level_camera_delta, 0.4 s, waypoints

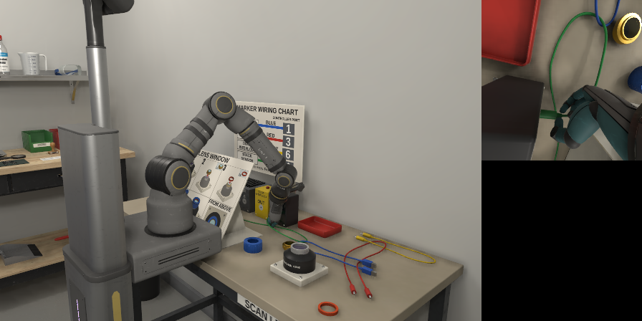R 109 491 1325, -21 47 86, -13 86 -50, 4, tips 13 27 90, 15 52 92, 5 37 61. Base. Camera 531, 0 21 98, 100 0 0

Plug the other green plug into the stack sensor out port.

R502493494500500500503t501498501i500501500m500500505 B500500500
